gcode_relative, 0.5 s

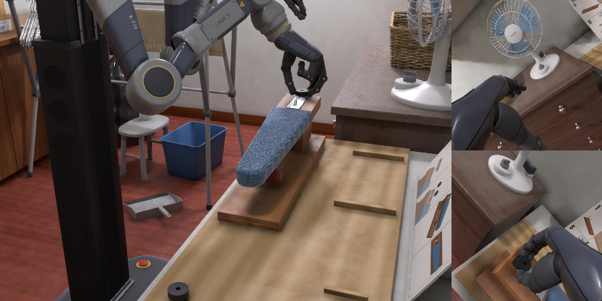R 462 39 148, 0 1 -100, 95 30 0, 22, tips 15 27 124, 23 64 125, 6 65 125, -10 41 57, -22 41 52. L 323 358 242, 34 0 -94, -94 0 -34, 96, tips 15 12 123, 21 -106 124, 4 -106 125, -13 -107 122, -28 -104 102. Base. Camera 705 -1077 477, -33 86 -39, 93 36 -1

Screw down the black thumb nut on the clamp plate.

T1 G91 G1 X-0.2 Y0.7 Z0.5 A0.1 B-0.3 C-42.0 S7.4
T1 M100 (thumb) -1.2 -1.8 0.6
T1 M100 (index) 0.4 1.1 0.3
T1 M100 (ring) -0.9 2.5 -2.1
T2 G91 G1 X0.2 Y0.8 Z-0.3
